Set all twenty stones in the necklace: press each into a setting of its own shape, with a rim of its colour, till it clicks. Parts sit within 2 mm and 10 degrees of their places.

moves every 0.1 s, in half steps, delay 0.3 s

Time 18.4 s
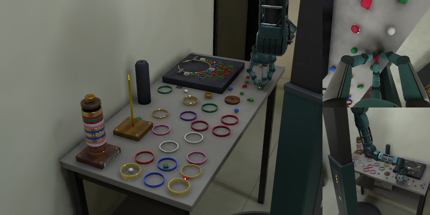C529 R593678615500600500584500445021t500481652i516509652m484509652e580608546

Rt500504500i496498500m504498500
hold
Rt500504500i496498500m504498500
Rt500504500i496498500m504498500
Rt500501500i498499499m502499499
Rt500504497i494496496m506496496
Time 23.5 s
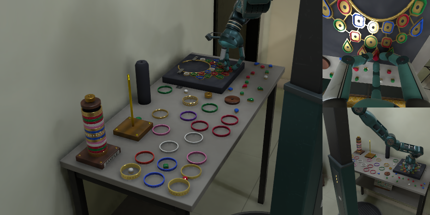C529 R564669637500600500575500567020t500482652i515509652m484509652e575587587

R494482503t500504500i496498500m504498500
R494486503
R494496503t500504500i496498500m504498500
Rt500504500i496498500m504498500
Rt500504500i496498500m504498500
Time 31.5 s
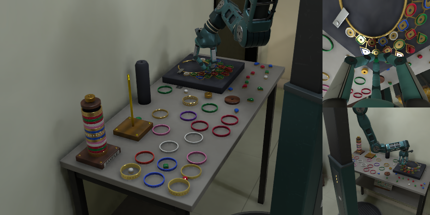C529 R540663626501600500599499484011t500487652i512507652m487508652e568605558

hold
R500516500
R500528500
R500528500
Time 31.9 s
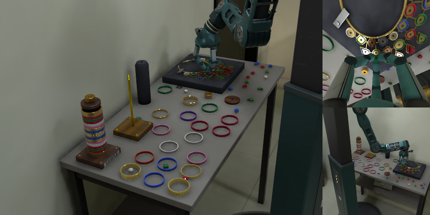C529 R540663625500600500599500484011t500487652i512507652m487508652e568605557

R500522502
R500516502
R500512500
hold
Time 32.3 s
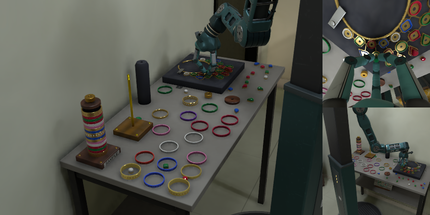C529 R540668626500600500599500484011t500487652i512507652m487508652e568605558

Rm507494497
Rm507494497
Rm507494497
Rt500504498i495497497m505496497
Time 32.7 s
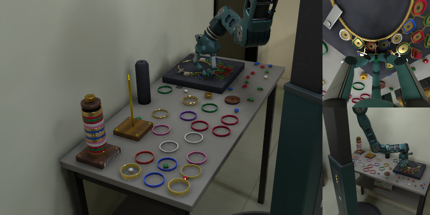C529 R540670626500600500599500484011t500487652i512507652m487508652e568605558

R500502500500498500500t500501499i498499499m502499499
Rt500499500i501500500m499500500
R500502500500498500500t500499500i501501500m499501500
Rt500498500i502501500m498501500
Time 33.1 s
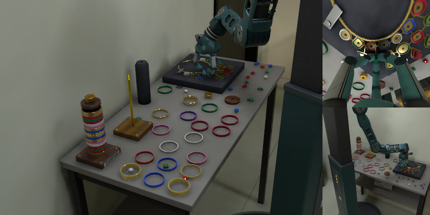C529 R540670626500600500599500484011t500486652i512507652m487508652e568605558

Rt500498500i502501500m498501500
R500500500t500498500i502501500m498501500
R500494500
R500488500t500498500i502501500
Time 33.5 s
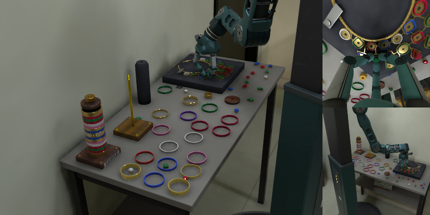C529 R540670626500600500599500485017t500484652i514508652m485509652e568605558

hold
hold
hold
R500490500t500502500i499499500m502499500
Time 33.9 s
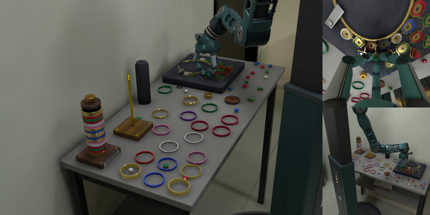C529 R540668626500600500599500485020t500482652i516509652m483510652e568605558

R500482500t500504500i497498500m504498500
R502486500
Rt500504500i497498500m504498500
Rt500504500i497498500m504498500
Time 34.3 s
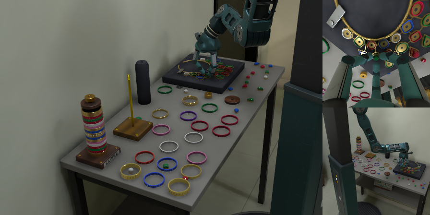C529 R540667626500600500599500485018t500483652i515509652m485509652e568605558

R500500500t500504500i497498500m504498500
R500502500t500504500i496498500m504498500
R500504500t500504500i496498500m504498500
R500512498t500504500i496498500m504498500
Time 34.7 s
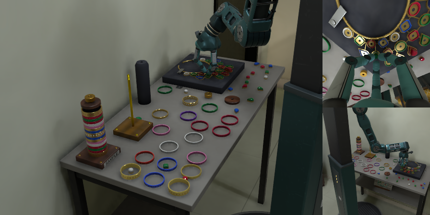C529 R541666625500600500599500485009t500488652i512507652m489506652e568605558

R501518496t500504500i496498500m504498500
R501520494t500504500i496498500m502499500
R503526493t500505497i493496496m508495495
R503530493i493496495
